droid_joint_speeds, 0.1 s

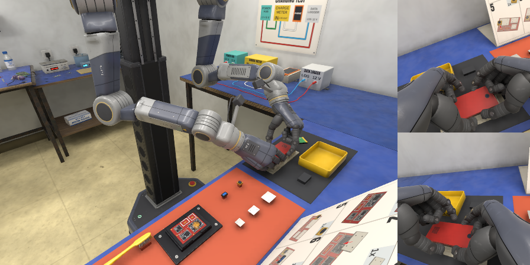R joints 17 8 -46 78 39 -30 25, 482 80 829, -1 76 -64, 100 2 0, 24, tips 15 20 124, 17 74 125, 6 44 72, -10 40 64, -21 39 58. L joints -78 6 80 97 15 -60 1, 481 111 841, 2 -37 -93, -100 -3 -2, 35, tips 15 -12 124, 15 -81 125, 6 -44 74, -10 -40 66, -21 -39 60. Torso joints 643. Base. Camera 764 -443 1248, -66 55 -51, 65 76 -3

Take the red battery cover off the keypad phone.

[-0.23, 0.11, 0.01, 0.23, -0.85, -0.37, 0.63, 0.91, 0.012, 0.012, -0.002, 0.005, -0.020, -0.009, 0.000, 0.001, -0.015, 0.000, 0.000, -0.012, 0.000, 0.000, 0.000, -0.05, -0.04, -0.01, -0.09, 0.01, 0.11, 0.04, 0.63, 0.000, 0.000, 0.000, 0.000, 0.000, 0.000, 0.000, 0.000, 0.000, 0.000, 0.000, 0.000, 0.000, 0.000, 0.000, 0.000, 0.000, 0.000, 0.00]
